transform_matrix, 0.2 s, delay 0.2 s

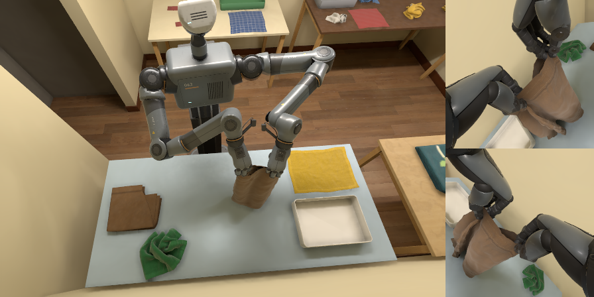R 493 95 521, 0 0 -100, 99 15 0, 0, tips 18 44 121, 24 55 124, 6 54 123, -13 50 121. L 515 210 493, 0 0 -100, -90 44 0, 2, tips 17 -34 124, 24 -51 125, 6 -54 126, -13 -48 121. Base. Camera 811 -45 1329, -46 8 -88, 19 98 0
right matrix: -0.153 0.988 0.001 0.493 0.988 0.153 -0.004 0.095 -0.004 0.000 -1.000 0.521; gripper: 0.000; thumb: 0.018 0.044 0.121; index: 0.024 0.055 0.124; middle: 0.006 0.054 0.123; ring: -0.013 0.050 0.121
left matrix: -0.445 -0.896 0.000 0.515 -0.896 0.445 -0.005 0.210 0.004 -0.002 -1.000 0.493; gripper: 0.002; thumb: 0.017 -0.034 0.124; index: 0.024 -0.051 0.125; middle: 0.006 -0.054 0.126; ring: -0.013 -0.048 0.121
base: 0.000 0.000 0.000

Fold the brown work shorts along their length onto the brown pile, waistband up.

right matrix: -0.154 0.988 -0.006 0.487 0.986 0.153 -0.063 0.092 -0.061 -0.016 -0.998 0.538; thumb: 0.021 0.068 0.109; index: 0.022 0.037 0.116; middle: 0.006 0.047 0.120; ring: -0.013 0.051 0.121
left matrix: -0.444 -0.896 -0.007 0.508 -0.894 0.443 -0.067 0.205 0.063 -0.023 -0.998 0.504; gripper: 0.000; thumb: 0.021 -0.071 0.107; index: 0.022 -0.029 0.114; middle: 0.006 -0.040 0.119
